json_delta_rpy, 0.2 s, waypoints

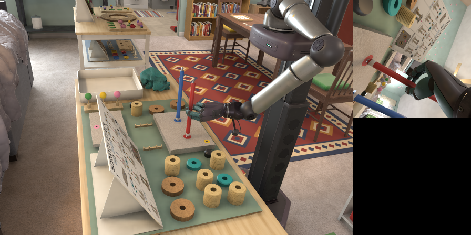R 455 78 177, 52 -84 -12, 85 52 0, 16, tips 15 29 125, 23 60 126, 6 60 125, -10 43 56, -22 42 51. Base. Camera 881 1063 773, -30 -81 -51, -95 31 8

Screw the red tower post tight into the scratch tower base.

{"arm": {"position": {"x": 0.2, "y": 0.0, "z": 20.6}, "grip": 0.36, "thumb": {"thumb_x": 0.0, "thumb_y": -9.5, "thumb_z": -0.5}, "index": {"index_x": 0.0, "index_y": 11.7, "index_z": 0.1}, "middle": {"middle_x": 0.0, "middle_y": 10.2, "middle_z": 0.0}, "ring": {"ring_x": 0.0, "ring_y": -0.5, "ring_z": 3.0}, "little": {"little_x": 0.5, "little_y": -2.0, "little_z": 2.0}}}
